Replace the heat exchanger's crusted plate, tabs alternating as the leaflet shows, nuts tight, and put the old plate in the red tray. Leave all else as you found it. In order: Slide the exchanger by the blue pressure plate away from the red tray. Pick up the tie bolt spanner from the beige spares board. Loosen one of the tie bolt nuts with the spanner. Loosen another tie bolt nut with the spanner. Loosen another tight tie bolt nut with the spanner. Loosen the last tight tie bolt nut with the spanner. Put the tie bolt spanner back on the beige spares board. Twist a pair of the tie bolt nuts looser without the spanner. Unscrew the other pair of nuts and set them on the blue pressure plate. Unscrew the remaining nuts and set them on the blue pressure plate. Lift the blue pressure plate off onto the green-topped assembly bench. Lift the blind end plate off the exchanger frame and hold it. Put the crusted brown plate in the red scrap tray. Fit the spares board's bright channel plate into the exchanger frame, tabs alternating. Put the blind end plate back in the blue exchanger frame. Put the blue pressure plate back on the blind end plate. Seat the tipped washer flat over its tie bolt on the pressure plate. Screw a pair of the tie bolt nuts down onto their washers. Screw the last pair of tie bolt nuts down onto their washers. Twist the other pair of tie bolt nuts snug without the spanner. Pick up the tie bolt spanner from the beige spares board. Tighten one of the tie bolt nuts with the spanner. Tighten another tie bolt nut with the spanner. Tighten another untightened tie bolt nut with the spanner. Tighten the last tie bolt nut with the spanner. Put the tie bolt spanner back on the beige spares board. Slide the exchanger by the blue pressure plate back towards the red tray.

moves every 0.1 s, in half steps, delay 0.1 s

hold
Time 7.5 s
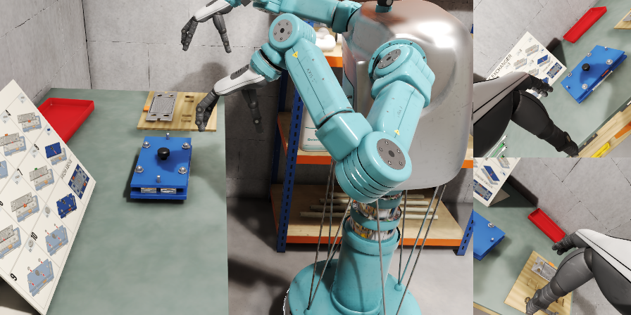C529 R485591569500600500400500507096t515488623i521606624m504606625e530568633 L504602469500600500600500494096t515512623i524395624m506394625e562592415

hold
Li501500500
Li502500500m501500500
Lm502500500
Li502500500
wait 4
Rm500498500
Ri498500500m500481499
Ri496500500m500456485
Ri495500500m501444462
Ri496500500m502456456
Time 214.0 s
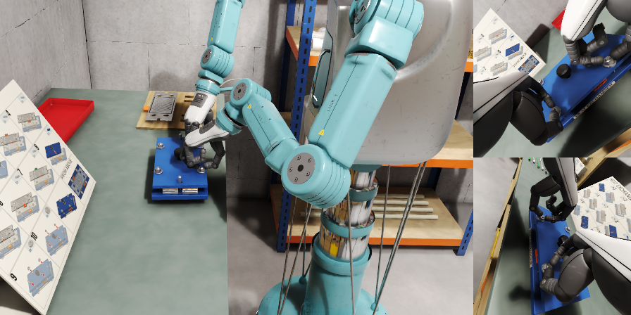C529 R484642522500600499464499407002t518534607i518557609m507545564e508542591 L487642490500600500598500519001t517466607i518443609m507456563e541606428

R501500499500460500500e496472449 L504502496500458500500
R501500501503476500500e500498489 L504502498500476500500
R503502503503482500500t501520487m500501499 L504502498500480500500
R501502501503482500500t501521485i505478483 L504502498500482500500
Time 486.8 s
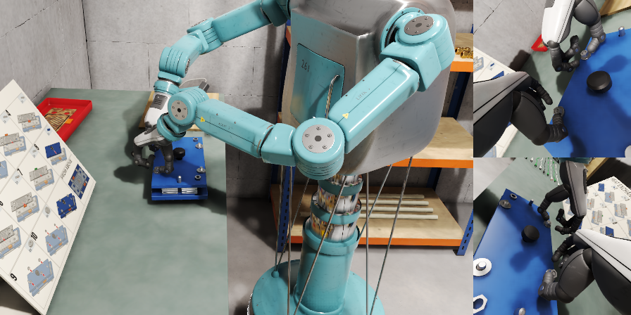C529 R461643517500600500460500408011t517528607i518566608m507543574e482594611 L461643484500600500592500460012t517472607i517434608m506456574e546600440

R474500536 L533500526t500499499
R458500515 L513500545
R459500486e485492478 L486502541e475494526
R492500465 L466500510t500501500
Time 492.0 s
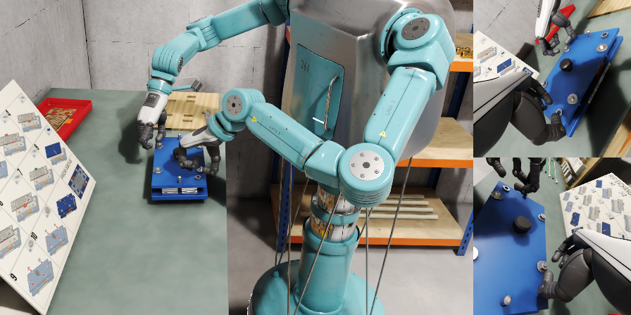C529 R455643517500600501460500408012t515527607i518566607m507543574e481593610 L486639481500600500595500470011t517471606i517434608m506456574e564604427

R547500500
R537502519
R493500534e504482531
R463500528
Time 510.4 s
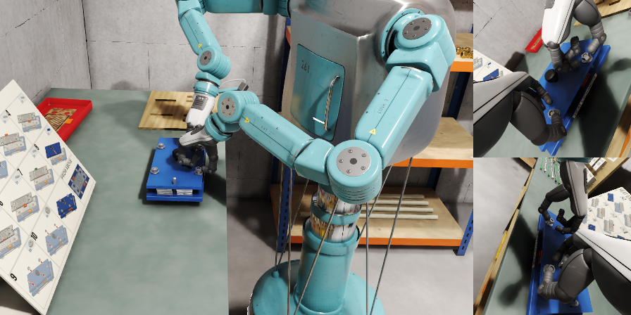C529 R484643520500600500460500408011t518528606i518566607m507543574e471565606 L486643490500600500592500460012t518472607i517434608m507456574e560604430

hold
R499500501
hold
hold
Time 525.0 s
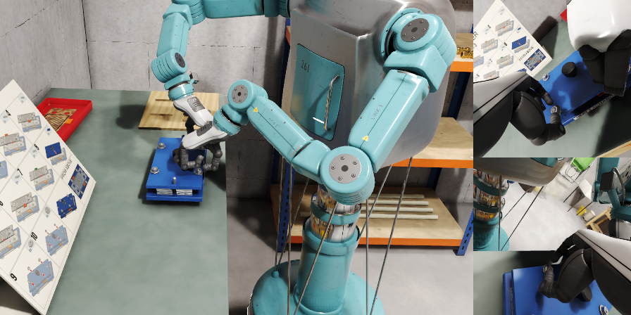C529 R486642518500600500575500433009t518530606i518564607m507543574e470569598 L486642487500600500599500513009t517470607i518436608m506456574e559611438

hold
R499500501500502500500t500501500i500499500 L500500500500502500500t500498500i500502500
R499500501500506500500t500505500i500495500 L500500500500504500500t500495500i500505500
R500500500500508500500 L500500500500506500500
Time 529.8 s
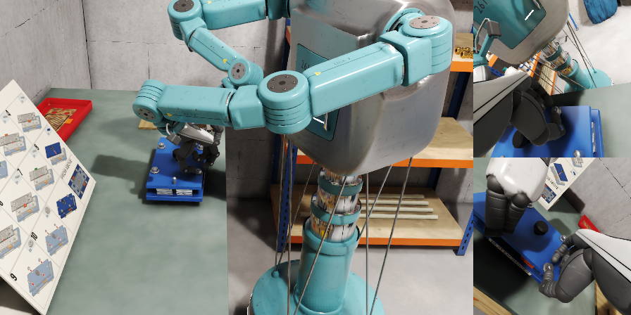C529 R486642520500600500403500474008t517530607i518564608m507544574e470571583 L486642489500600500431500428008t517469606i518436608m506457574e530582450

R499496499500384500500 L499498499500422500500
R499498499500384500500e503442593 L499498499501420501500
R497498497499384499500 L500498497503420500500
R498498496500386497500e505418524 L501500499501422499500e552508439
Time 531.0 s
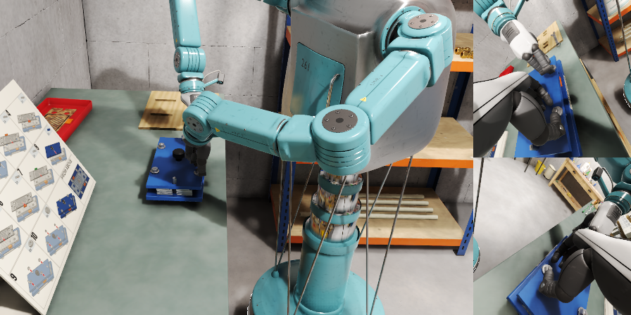C529 R486641519500600500524500403008t517530607i518564608m507544574e471540589 L485642488500600500538500407008t517469606i518436608m506457574e551586425

Re500500500 L500500500500482500500e503500494
Re500500500 L500500500500484500500
Re499502499 L500500500500486500500
Re501500499
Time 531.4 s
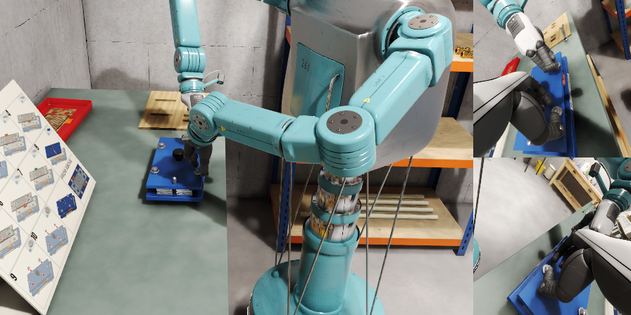C529 R486641519500600500524500403008t517530607i518564608m507544574e471540589 L485641488500600500548500412008t517469606i518436608m506457574e552586424

Re500500503
R499500499e500500500
Re500498500 L500500500
Re500496500
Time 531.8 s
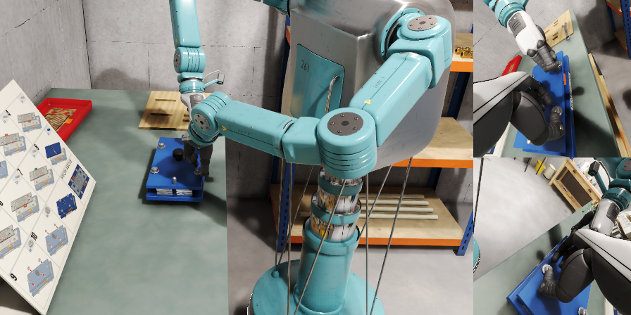C529 R485641519500600500523500403008t517530607i518564608m507544574e471540589 L485642488500600500549500413008t517469606i518436608m506457574e552586424

Re500500500
Re500500500
Re500498500
hold
hold
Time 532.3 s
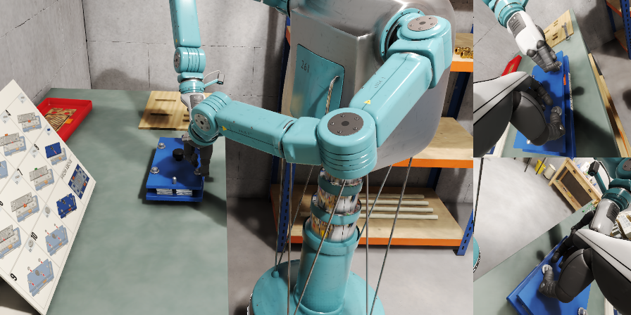C529 R485641519500600500524500403008t517530607i518564608m507544574e471540589 L485642488500600500549500413008t517469606i518436608m506457574e552586424

L500500500500498500500
R500502500e499502501 L500502500500470500500e520524499
R500504500499498499500e499504501 L501504499500434500500e537550502
Re499504501 L504502498500410500500e528540502
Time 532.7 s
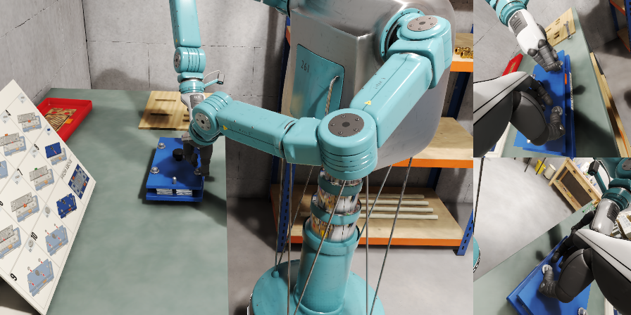C529 R485642519500600500524500403008t517530607i518564608m507544574e471541589 L485642488500600500560500420008t517469606i518436608m506457574e556591424

R501502501500498500500e499502501 L503500497500402500500e523550513
R499500501e500502503 L500498497500400500500e512538514
R499500501500498500500e500504506 L500500500500398500500e496558548
R500500500e495510509 L500500500499398501500
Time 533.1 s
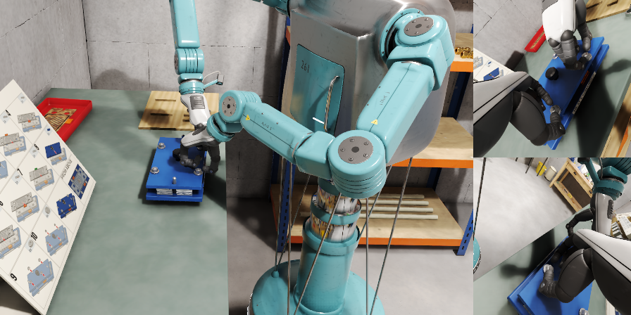C529 R485642519500600500525500403008t517530607i518564608m507544574e471541590 L486642487500600500597500477008t517469606i518436608m506457574e558600428

R500504500e498514511 L501504501500396500500e471548572
R500502500500498500500e497512509 L500502500499422501500
Re499506504 L500502500497462500500
R500500500 L501502499
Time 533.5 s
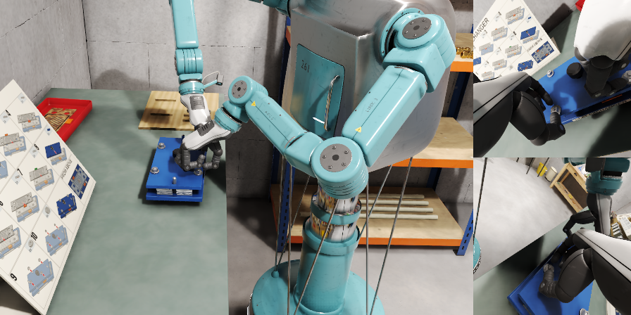C529 R485642519500600500526500403008t517530607i518564608m507544574e470543592 L486642488499600501593500537008t517469606i518436608m506457574e553607439

hold
hold
R500500500500502500500t500503500i500496500 Lt500497500i500503500
R500500500500504500500t500505500i500494500 L500500500500504500500t500495500i500505500
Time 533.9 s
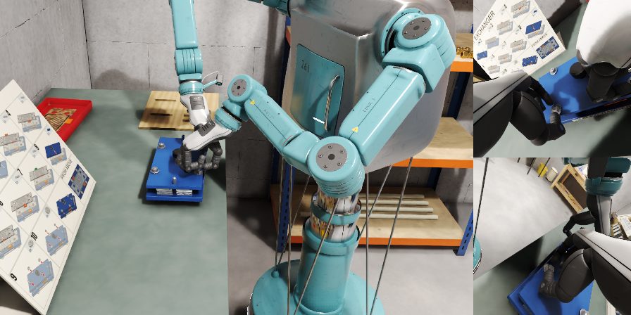C529 R485642519500600500526500403008t517530607i518564608m507544574e470543592 L486642488500600500593500538008t517469606i518436608m506457574e553607439

R501500501501506499500 L500500500500508500500
R500500500500510500500i501494499 L500500500500510500500i500505500
R499500499500510500500t500497499i501494499 L500500500500510500500i500505500
R499500499500510500500t500498499i500499499 L500500500501510499500t500499500i500500499
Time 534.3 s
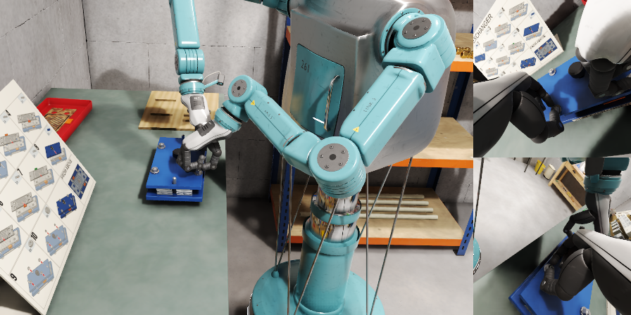C529 R486642519500600500521500402002t517534607i518558608m507544574e470547596 L486642487500600500594500533001t517465606i518441608m506457574e554606438

R500500500500510500500t501507495i501492495m500500499 L500502500501510499500t501499498i501504497m500500499
R500500503500510500500t502516492i503486490m500500497 L501502501500508500500t502490493i503512492m500500497
R500500503500510500500t503521488i505481486 L500500503499510501500t503483489i504518488
R501500501500514500500m500500497 L500500503500518500500t503481488i504520487m500500497
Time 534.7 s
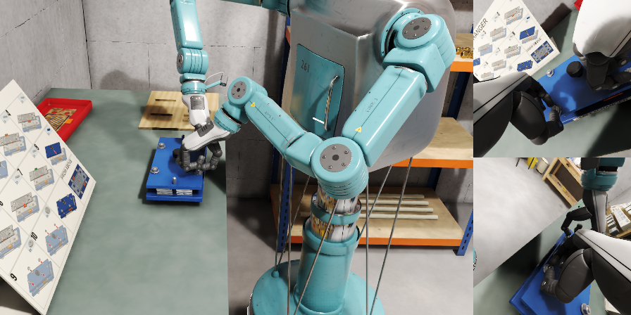C529 R485642519500600500514500401002t517533606i518557608m507544572e470552600 L486642487500600500596500527001t518465606i520441607m506457573e555606436

R503502503500536500500t503522486i505479484m500500497 L499500504501554499500t502480487i502521486m500500497e513472460
R502502504500562500500m500500497 L499500504500592500500i504521486m500500497
R499502504500578500500i505478484m500500497 L500502503500612500500m500500497
R499502504499580499500m500500497e510568507 L502502504500614500500t503479486m500500497e499434452
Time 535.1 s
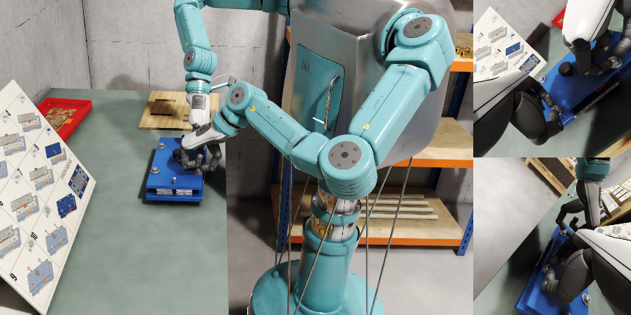C529 R485642519500600501483501401001t516534607i518557608m507544568e472567608 L486642487500600500598500481001t518465606i518442608m506457569e558598426

R500502506497574500500 L502502504500608500500
R502502504500570500500m500500497 L502502504500600500500m500500497
R502502504500568500500 L502502504500596500500
R503502506500566500500e499534452 L502502504500598500500
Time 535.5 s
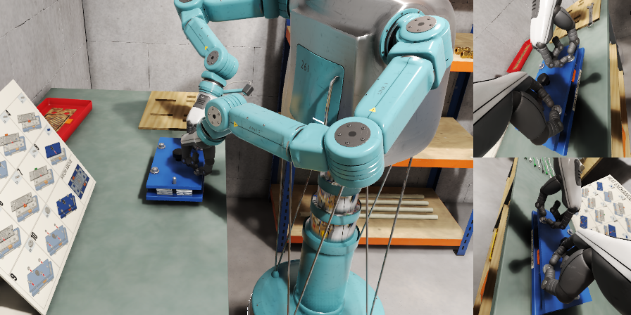C529 R485642519500600500436500423001t516534607i519557609m507544565e472577603 L485642488500600500559500420001t518465606i518442608m507457566e553588424

R503502506500568500500m500501498 L504502504500602500500m500499498
R503502506501572499500e501530432 L504502504500608500500
R506502505501578499500e503530426 L504502504500616500500
R506502505501580499500e510536425 L504502504499620501500
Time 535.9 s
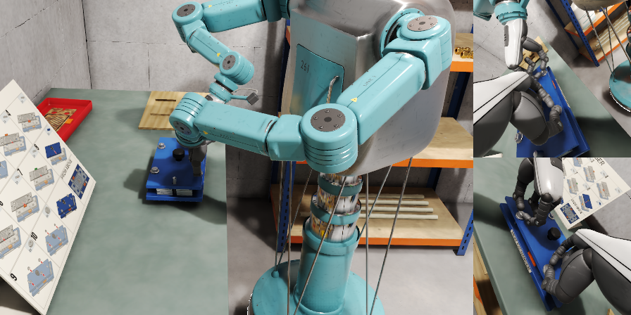C529 R485642519500600499407500463002t516534607i519557609m507545563e473583590 L485642488500600501490501400001t518465606i518442608m507456563e540586436

R506502505501582499500e513530427 L506502503499620501500e425470606
R507504504501582499500e509506423 L506502503499620501500
R507502504503576500500e502482425 L507502501497614500500
R507502504503548500500e500480450 L506500500497574500500
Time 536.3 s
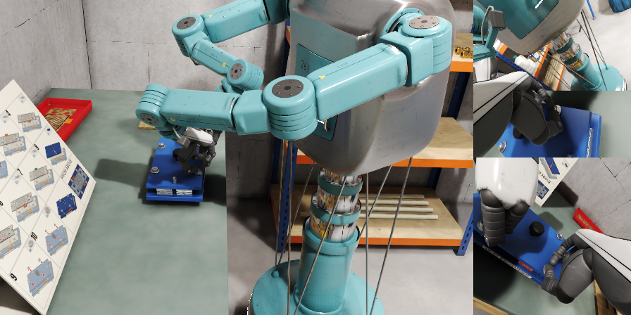C529 R485642519500600499402500520002t516534607i519557609m507545563e474585575 L486642489500600501419500442001t518465607i518442608m507456563e527580458

Re499490480 L503500500499530499500
hold
hold
hold
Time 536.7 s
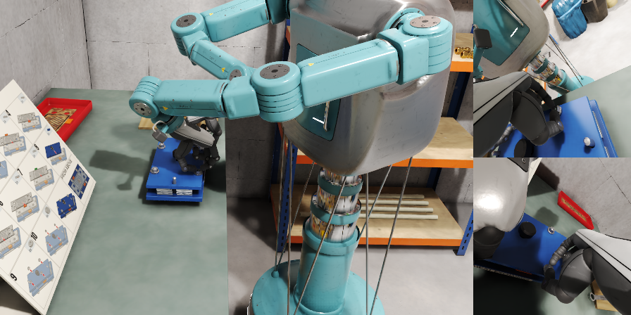C529 R485642519499600499406500534002t517534607i519557609m507545563e474583573 L486642489500600501408501461001t518465607i518442608m507456563e526579462

Rt502512494i502488493 Lt501488494i502511494
Rt499500500i500499500 Lt500501500i500501500
Rt500499500i500501500 Li500499500
Rt500498500i500502500 Lt500502500i500498500
Rt500497500i500503500 Lt500503500i499497500
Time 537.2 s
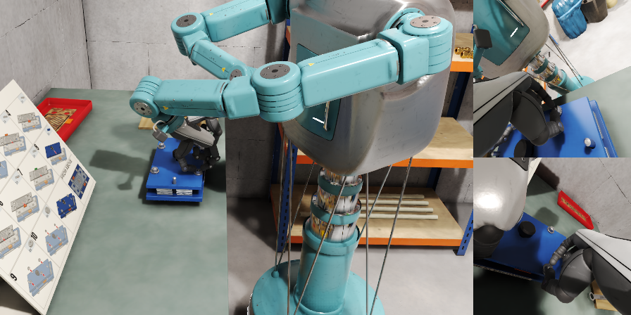C529 R486642520500600500406500534003t516534607i519559609m507545563e474584573 L486642489500600501408501461003t517467607i518442608m507456563e526579462

Rt500496500i500503500 Lt500503500i499496500
Ri499506499m500499504 Li499495500m500501503
Rt501498500i499504499m500499506 Li500497500m500500506
Rt501500500i499502499m499500507 Lm500501507
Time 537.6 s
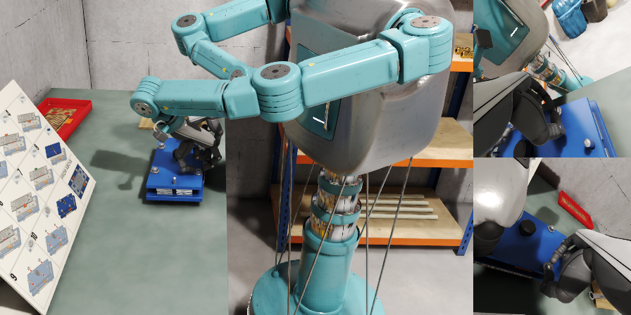C529 R486642520500600500406500534009t517530607i518564608m507544566e474584573 L486642489500600500408500461008t517469607i518437608m507457566e526580462

Rm499500506 Lm500500506
R500500500500484500500m500500506e492478503 L500500500499476501500i500500499m500500505
R500498500500456500500e482452516 L499500499499434501500
R499496499500434500500m500500502 L498498496500402500500m500500502
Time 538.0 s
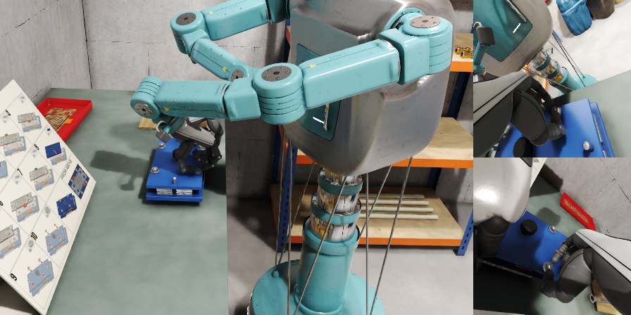C529 R486642520500600500402500521008t517530607i518564608m506544573e472579574 L486642489499600499417499444008t517470607i518437608m507457573e528581456

R499496499500426500500m500500501e482450546 L500496497501390499500m500500501
R497496500500426500500 L499496499503386500500e566520392
R499496501499426499500e491468565 L499498499501386501500
R500498500499426499500 L500498497501388501500
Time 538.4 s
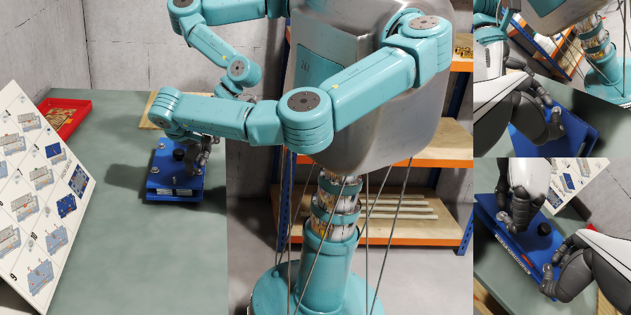C529 R486642520500600500405500468008t517530607i518564608m506544574e469570585 L485642488500600499482499402008t517470607i518437608m507457574e540584435

R499498499500428500500 L501500499503390500500
R499498499500430500500 L501498499503394500500
R499500499500432500500e503464552 L503500500503400500500e553522467
R499502499499434499500 L501500501501402499500e552560494
